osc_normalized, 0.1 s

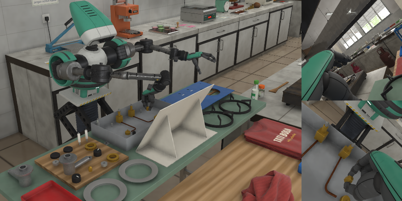R 480 28 85, 0 0 -100, -100 0 0, 3, tips 16 35 124, 16 61 125, 6 45 62, -10 43 56, -22 42 51. L 556 495 223, 64 30 -71, -64 -30 -71, 96, tips 15 12 123, 21 -106 124, 4 -106 125, -13 -107 122, -28 -104 102. Base. Camera 1608 -1266 872, -60 70 -40, 76 65 0

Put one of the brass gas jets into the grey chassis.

[0.001, 0.002, -0.001, 0.000, 0.000, 0.000, 1.00, 0.000, 0.000, 0.000, 0.000, 0.000, 0.000, 0.000, 0.000, 0.000, 0.000, 0.000, 0.000, 0.000, 0.000, 0.000, 0.002, 0.003, -0.002, 0.000, 0.000, 0.000, -1.00, 0.000, 0.000, 0.000, 0.000, 0.000, 0.000, 0.000, 0.000, 0.000, 0.000, 0.000, 0.000, 0.000, 0.000, 0.000, 0.058, 0.087, -0.002]
